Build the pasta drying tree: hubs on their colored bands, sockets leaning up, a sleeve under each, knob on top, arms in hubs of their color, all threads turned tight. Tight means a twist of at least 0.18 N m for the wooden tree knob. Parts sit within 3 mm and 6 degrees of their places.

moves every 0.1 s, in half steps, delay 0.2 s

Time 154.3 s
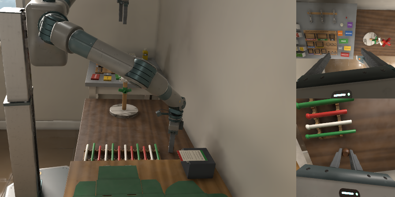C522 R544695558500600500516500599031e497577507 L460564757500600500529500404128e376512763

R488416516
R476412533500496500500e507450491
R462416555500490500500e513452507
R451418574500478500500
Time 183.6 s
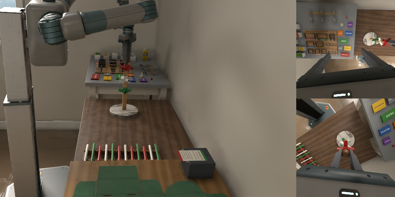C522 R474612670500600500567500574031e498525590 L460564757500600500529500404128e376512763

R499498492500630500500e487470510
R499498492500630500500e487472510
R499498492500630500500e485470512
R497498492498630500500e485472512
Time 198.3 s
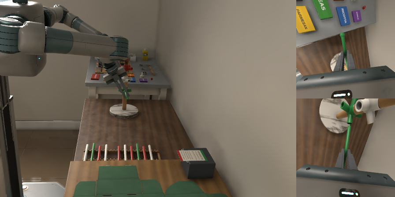C522 R480655633549587506585451519011e469565552 L468647711549587503587451500011e359553726

L512538480
L502522482
hold
hold
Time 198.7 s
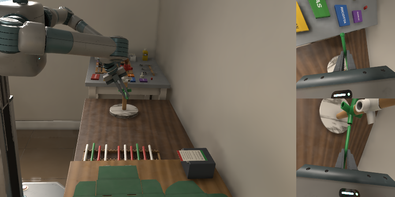C522 R480655633549587506585451519011e469565552 L472654709549587504587451500011e365555726

hold
L498498498
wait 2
R500498496 L498496496
R499498494 L497496494
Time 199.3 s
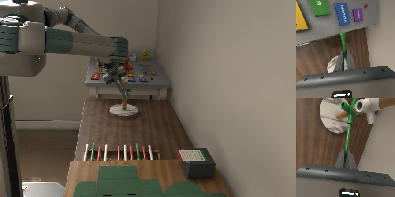C522 R480655633549587506585451519011e469565552 L471655709549587504587451500011e366555726

R499498494
hold
hold
hold
R498498500 L499500490
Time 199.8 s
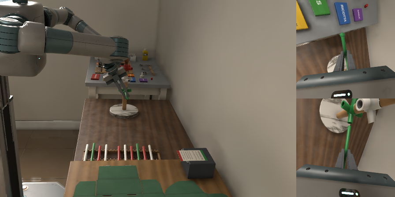C522 R480655632549587506585451519011e469565552 L471655709549587504587451500011e366555726

R497498504502500500500 L500500484
R495500509 L502500482502498500500
R495500511 L500500482
R497500510 L500500482
R497500512 L500500482
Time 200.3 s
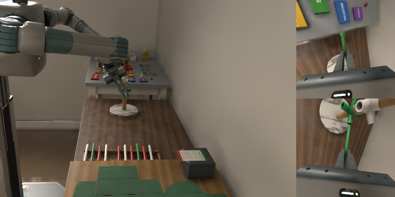C522 R480655633549587507585451519011e468565553 L472655706549587505587451500011e367556726

R496502519e487526512 L501502476
R495504527e482538516 L502504469
R494506533e478534521 L504506463
R494506533 L503506461
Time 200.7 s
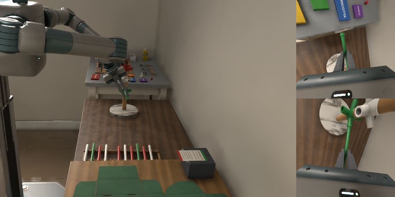C522 R480656636549587506585451519011e466569554 L472656703549587506587451501011e369557726

R495504527 L504506467498502500500
R496502519 L503504475
hold
hold
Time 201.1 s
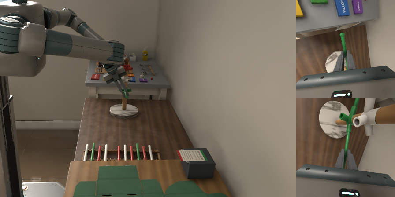C522 R479656641549587506585451519011e464571558 L472657699549587506587451500011e371557726

L500502486
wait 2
R490486503502498502517 L493488491498502500517
R483470492 L483472496
R481448462502500500500 L467454496
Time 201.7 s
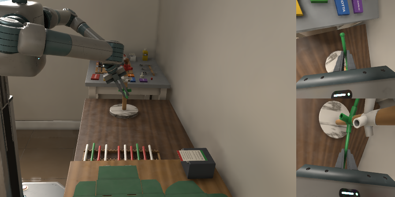C522 R479656641549587506585451519016e464571558 L472657699549587506587451500011e371557726

R482436438 L454446489
R494438416502502502500 L451460462500504500500
R508450400501502508500 L454482435498508500500
R515466377502504514500e555468387 L452504403498522504500
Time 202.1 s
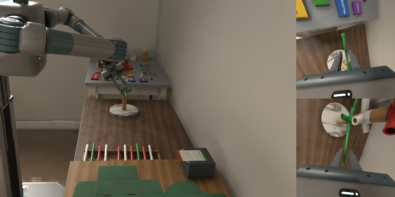C522 R476648635549587508585451519028e470565550 L467649698549587505587451500028e362554726

R513480359502504520497 L449512379499538508497
R500496347503504524500 L448516357497558512500
R481512345503504526500 L453518347498574514500e552510500
R462532350503506524500 L464520339498584514500e584514494
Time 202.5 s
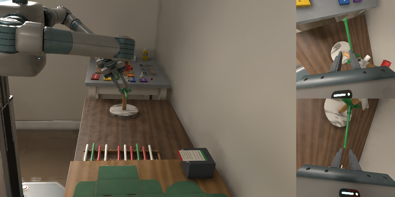C522 R478642613541591509589458517025e480561525 L458650680546588497587454486025e363555726

R448546357503506524500 L479518339500588516500e617518488
R439558362505504526500 L493520342502588516500e648522476
R437562365505504526500 L508520346506588515500e680520456
R435562365505504526500 L522520350508588515500e696516438
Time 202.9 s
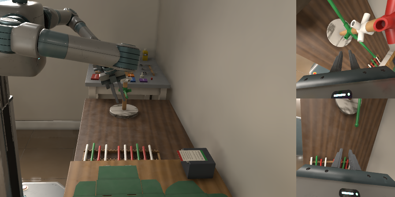C522 R472647586528596510595471513025e482566498 L452653651530592476572461443025e382559724

R434560367505502524500 L535520355510588513500e705508415
R434560367505502524500 L546520362511588511500
R434558369505502524500 L552518367513588508500
R439556378505502522500 L559516370515588506500
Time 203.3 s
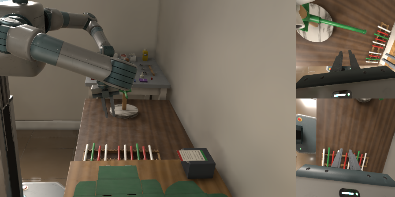C522 R460659562513598514598485511025e476574471 L457658624506595471533470410025e419561710

R445556394504500518500 L561518372515588506500
R458566418503500512500 L565518373514590502500e644504323
R471574443 L567518375514590500500e624506312
R484568468500500504500 L568518377516590498500e602508308
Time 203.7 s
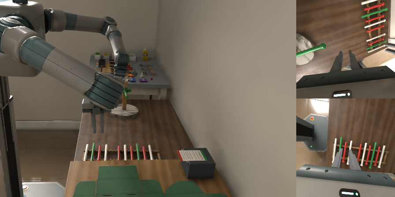C522 R449670541501599517600498510025e465580448 L468662600487597482480480404025e450562681

R492552487 L568518377516588496500e581510305
R498530496 L570518377515588492500
L574518376513588490500
L576518376511586489500
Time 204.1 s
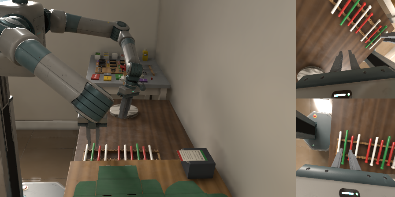C522 R447682535498598518600500510025e461585445 L481665577482598501431488429025e466563645

R498498502 L574518376508582487500e507522324
L567520387507564487500e495524341
L559524404505546489500e485530361
L546542428503528492500e477544390
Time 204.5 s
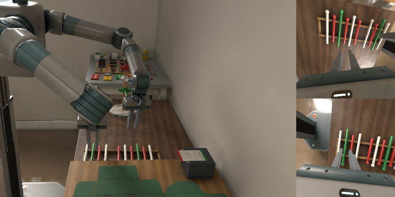C522 R447683535498598518600500509025e461586445 L494669554491599515404496473025e468567612

L530558450499516494500e474556417
L517560476e477554446
L509550493
L502530504
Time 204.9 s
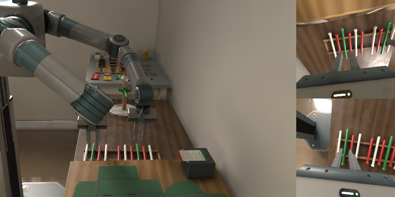C522 R447683535498598518600500509025e461586446 L502677540497598517400499490025e464576595

L498514504500500498500
hold
hold
hold
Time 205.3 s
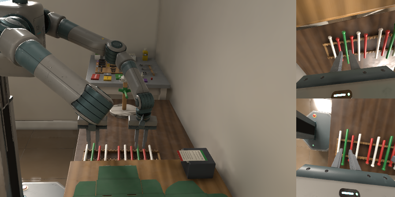C522 R447683535498598518600500509025e461586446 L503683540498598517400500491025e463579594

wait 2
R498498502 L498496504
R498498504 L499496506
hold
R498498504
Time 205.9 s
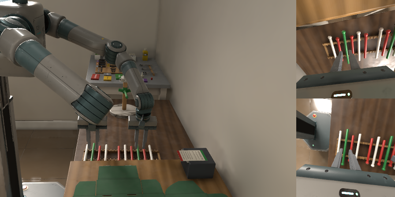C522 R447683535498598518600500509025e461586446 L503683540498598517400500491025e463578594

hold
hold
R494516501 L494516499
R492536499 L492536497
R492554499e493528509 L492554497
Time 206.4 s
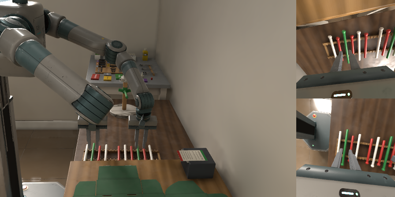C522 R447683535498598518600500509025e461586446 L503683540498598517400500491025e463579594

R494560499e493530511 L494560499
R496552500 L496550500
R496536500 L496536502
R498518500 L496518500
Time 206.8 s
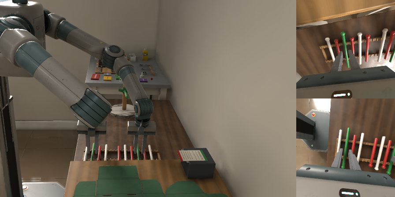C522 R446693535498598517600500509025e460592448 L502693540498598517400500491025e459587590

R498506500500500498475 L496506502500500498475
hold
hold
hold
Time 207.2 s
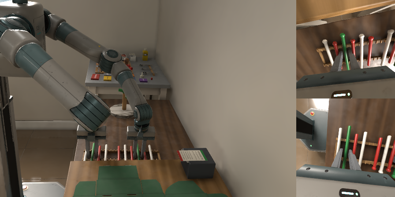C522 R446696535499598518600500509012e459593448 L502696539498598517400500491011e458589589

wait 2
R498494502 L498494502
R498480502 L498478502
R498462502 L498458502
R495440513 L500436514e526454529
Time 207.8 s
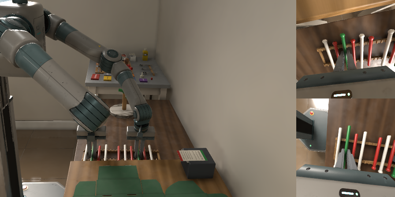C522 R446696535499598518600499509011e459593448 L502696540499598517400500491011e458588589

R493428529498502500500 L502426530e530442549
R490432554498504502500 L505432558500494500500e531444571
R487446578497510504500 L508446584498488498500e531452589
R484456605497522508500 L513456611497474494500
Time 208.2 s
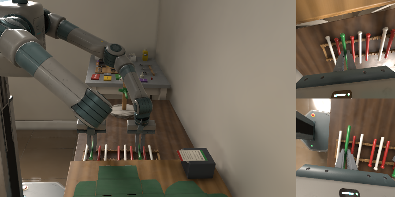C522 R446685538499598517600500509011e463588451 L502685543500598517400501491011e464578599

R479458625495536513500 L518458631497462488500
R476458638496548517500e534526633 L517456643498450484500e510452636
R473456642496554519500 L518454647500444482500e502450631
R473456644498558518500 L518454649502442482500e493452624
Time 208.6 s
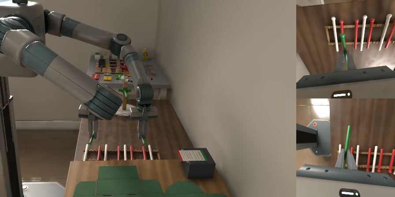C522 R443677557495599515600506492011e470592471 L506677563502599516404506473011e468569623

R473454644500558520500 L520456651504440481500e487458612
R475454646502560520500 L520456651506440481500e482460603
R477454646504560520500 L518456651508440481500e479462593
R478456648506560519500 L518454651510440483500e476466585
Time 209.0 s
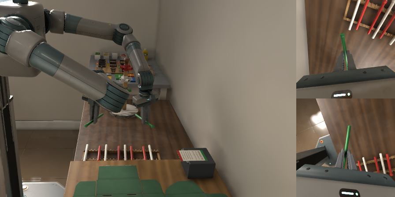C522 R439669584489598516589517457011e472597495 L510669591508598518422517440011e466560645

R478456648508560519500 L516454651512440484500e475468576
R478454648512560519500 L516454651514438484500e476476565
R480454648514560516500 L516454651516438486500e476474555
R480454648516560514500 L514454651516438486500e479478547
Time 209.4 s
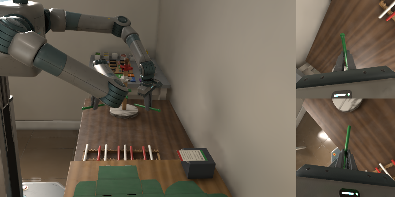C522 R435661611484596525563529428011e468602516 L513661619510596527453529417011e461553661

R482454647516560514500 L514452651519440488500
R484454647518560512500 L514452649519440490500
R485456643517556510500 L512456646519444494500
R489464626515546506500 L508462630516454496500e488496518
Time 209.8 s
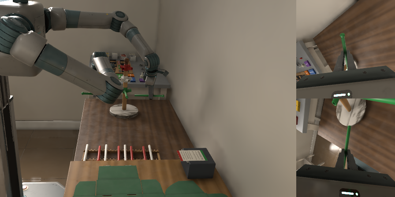C522 R432653639486591538529540413011e460606535 L517653647504592540491540409011e457549670

R497478605512532503500e461496577 L501474609512468497500e490498517
R516504579508520501500 L488500580508482497500
R529526555506510499500 L472524554506490497500
R534538528 L465538528
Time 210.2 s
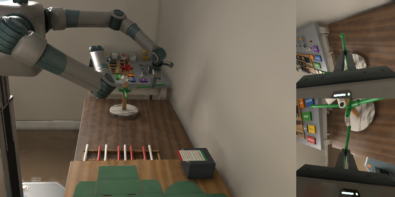C522 R430648662494588548503548412011e452606550 L518648671495588548516548414011e454548675

R529536511 L471534508
R518522500 L479522496
L489508495
hold
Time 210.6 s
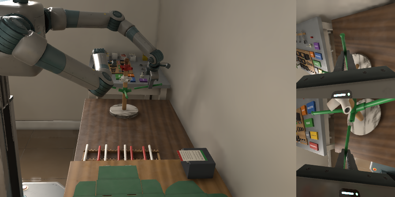C522 R436654668495587549500549413011e450608551 L513654676494587549519549415011e452551678

hold
hold
hold
R500498496 L500496496
R499498494 L499496492
